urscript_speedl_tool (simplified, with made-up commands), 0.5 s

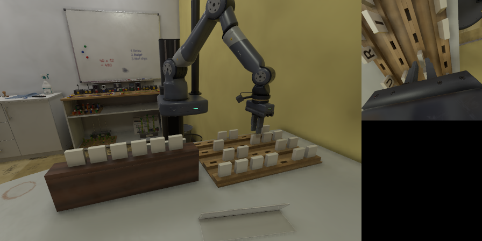R 318 271 646, 0 100 1, -27 -1 96, 21. Base. Camera 359, -1 32 95, 100 3 0

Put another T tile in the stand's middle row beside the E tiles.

speedl(in_tool([-0.002, -0.003, 0.073, 0.00, 0.00, 0.00]), a=5)
rq_move(206)
set_base([0.000, 0.000, 0.000])
